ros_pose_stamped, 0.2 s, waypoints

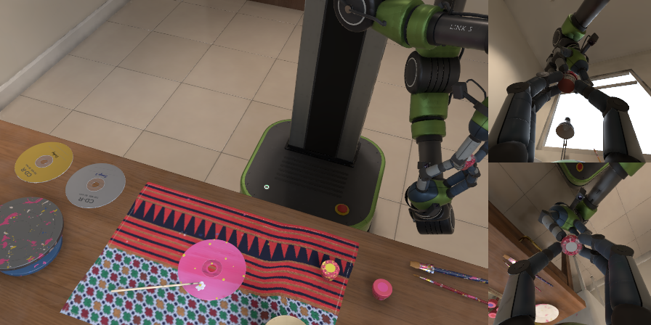R 441 325 117, -13 -3 -99, -86 50 10, 22, tips 0 -19 144, 12 21 146, -12 20 146. L 436 319 92, 10 18 98, 41 -90 13, 15, tips 0 14 143, 12 -18 145, -12 -18 147. Camera 1110 140 702, -64 -24 -73, -36 93 1
right_pose: {position: {x: 0.4407, y: 0.3247, z: 0.1168}, orientation: {x: 0.497, y: -0.865, z: -0.018, w: 0.065}}
right_gripper: {position: 0.0222}
right_thumb: {thumb_x: 0.0000, thumb_y: -0.0189, thumb_z: 0.1444}
right_index: {index_x: 0.0115, index_y: 0.0207, index_z: 0.1458}
right_middle: {middle_x: -0.0115, middle_y: 0.0201, middle_z: 0.1463}
left_pose: {position: {x: 0.4363, y: 0.3189, z: 0.0924}, orientation: {x: -0.065, y: -0.078, z: -0.974, w: 0.204}}
left_gripper: {position: 0.0146}
left_thumb: {thumb_x: 0.0000, thumb_y: 0.0139, thumb_z: 0.1428}
left_index: {index_x: 0.0115, index_y: -0.0180, index_z: 0.1449}
left_middle: {middle_x: -0.0115, middle_y: -0.0176, middle_z: 0.1467}

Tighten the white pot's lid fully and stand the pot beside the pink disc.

right_pose: {position: {x: 0.4414, y: 0.3247, z: 0.1162}, orientation: {x: 0.493, y: -0.868, z: -0.016, w: 0.063}}
right_gripper: {position: 0.0073}
right_thumb: {thumb_x: 0.0000, thumb_y: 0.0044, thumb_z: 0.1335}
right_index: {index_x: 0.0115, index_y: 0.0009, index_z: 0.1388}
right_middle: {middle_x: -0.0115, middle_y: -0.0017, middle_z: 0.1375}
left_pose: {position: {x: 0.4358, y: 0.3188, z: 0.0933}, orientation: {x: -0.065, y: -0.077, z: -0.973, w: 0.210}}
left_gripper: {position: 0.0005}
left_thumb: {thumb_x: 0.0000, thumb_y: -0.0071, thumb_z: 0.1322}
left_index: {index_x: 0.0115, index_y: -0.0032, index_z: 0.1396}
left_middle: {middle_x: -0.0115, middle_y: 0.0049, middle_z: 0.1369}
